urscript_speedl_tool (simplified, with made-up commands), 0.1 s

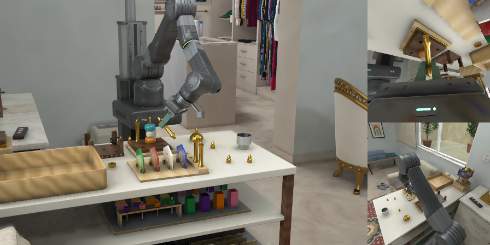R -76 446 1709, -58 76 29, -46 -1 -89, 13. Base. Camera 564, 0 25 97, 100 0 0

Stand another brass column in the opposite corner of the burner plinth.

speedl(in_tool([-0.012, -0.033, 0.013, -0.92, -1.09, -0.65]), a=5)
rq_move(255)
set_base([0.000, 0.000, 0.00])
